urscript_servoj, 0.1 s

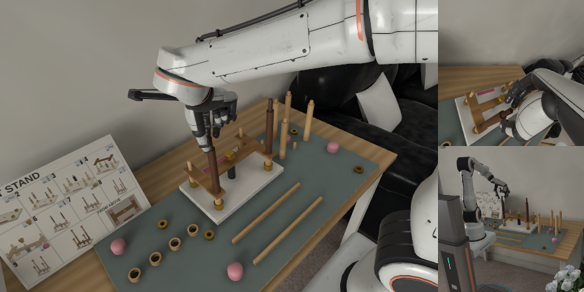R joints -20 -3 114 -62 75 68, 551 42 337, 0 -2 -100, 61 -79 2, 39, tips 21 36 176, 34 96 178, 9 97 178, -14 58 85, -31 57 77. Torso joints 496. Base. Camera 84 351 781, 62 -45 -65, -65 -76 -9
servoj([-0.3424, -0.0610, 1.9855, -1.0835, 1.3109, 1.1852])
rq_move(182)
set_thumb([0.021, 0.036, 0.176])
set_index([0.034, 0.096, 0.178])
set_middle([0.009, 0.097, 0.178])
set_ring([-0.014, 0.058, 0.085])
set_little([-0.031, 0.057, 0.077])
set_torso([0.496])
set_base([0.000, 0.000, 0.0000])

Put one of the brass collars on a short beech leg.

servoj([-0.3408, -0.0737, 1.9384, -1.0847, 1.3686, 1.1182])
rq_move(180)
set_thumb([0.021, 0.035, 0.176])
set_index([0.034, 0.097, 0.178])
set_ring([-0.014, 0.057, 0.091])
set_little([-0.030, 0.056, 0.083])
set_base([0.000, 0.000, 0.0002])
